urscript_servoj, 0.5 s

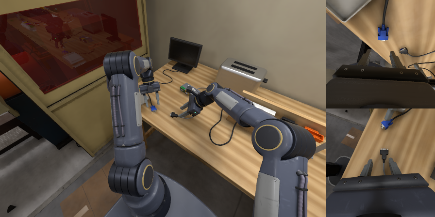R joints -34 71 7 54 14 59 95, 468 270 922, -24 54 -80, 90 44 3, 47. L joints 26 36 -14 72 3 88 19, 409 436 923, -26 -42 -87, 82 -57 2, 55. Torso joints 492. Camera 34 52 1502, 50 41 -76, 63 -78 0
servoj([-0.5919, 1.2310, 0.1307, 0.9475, 0.2503, 1.0289, 1.6525]) # right
rq_move(146) # right
servoj([0.4619, 0.6237, -0.2380, 1.2587, 0.0451, 1.5401, 0.3240]) # left
rq_move(126) # left
set_torso([0.492])

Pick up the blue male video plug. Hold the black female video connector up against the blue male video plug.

servoj([-0.5929, 1.3111, 0.1431, 0.9198, 0.3082, 0.9236, 1.7161]) # right
servoj([0.5029, 0.7262, -0.2441, 1.1715, 0.1009, 1.5540, 0.3785]) # left
